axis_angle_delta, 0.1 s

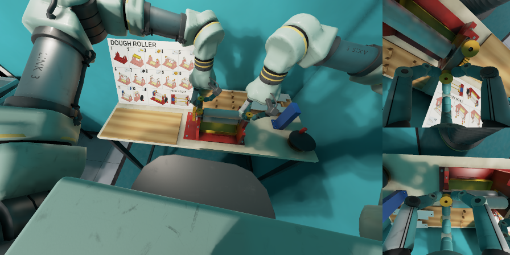R 434 -144 154, 0 0 -100, 42 91 0, 23, tips 0 -19 147, 17 9 147, -17 10 147. L 488 43 140, 0 0 -100, -92 38 0, 23, tips 0 20 132, 17 -9 132, -17 -9 132. Base. Camera 96 12 514, 56 10 -83, 18 -98 0

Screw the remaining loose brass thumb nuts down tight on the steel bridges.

right position: 0.1 0.0 0.0; rotation: 0.00 0.00 1.00 21.5; gripper: 2.9; thumb: 0.0 -0.4 0.0; index: 0.2 0.1 0.0; middle: -0.2 0.0 0.0
left position: 0.0 0.0 -0.1; rotation: 0.00 0.00 1.00 21.1; gripper: 2.7; thumb: 0.0 0.2 -0.1; index: 0.1 -0.1 -0.1; middle: -0.1 -0.1 -0.1
base: 0.0 0.0 0.0
